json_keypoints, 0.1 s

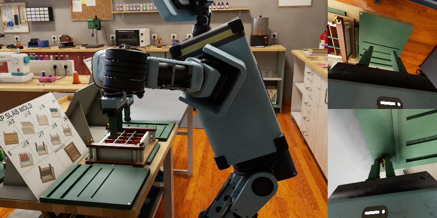R 527 -431 16, 1 1 -100, -2 100 1, 14. L 347 256 183, -1 0 -100, 0 100 0, 50. Base. Camera -27 1306 555, 19 -95 -26, -98 -19 -2
{"right": {"points": [525.7, -431.3, 136.0, 526.9, -447.6, 15.9, 526.4, -413.6, 16.1]}, "left": {"points": [347.9, 256.0, 303.2, 347.1, 290.8, 183.2, 347.5, 220.9, 183.2]}, "base": [0.0, 0.0, 0.000]}

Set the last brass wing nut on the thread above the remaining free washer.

{"right": {"points": [525.8, -431.3, 142.0, 526.8, -440.6, 22.0, 526.5, -420.6, 22.1]}, "left": {"points": [348.1, 256.2, 303.2, 347.3, 291.0, 183.1, 347.6, 221.1, 183.2]}}
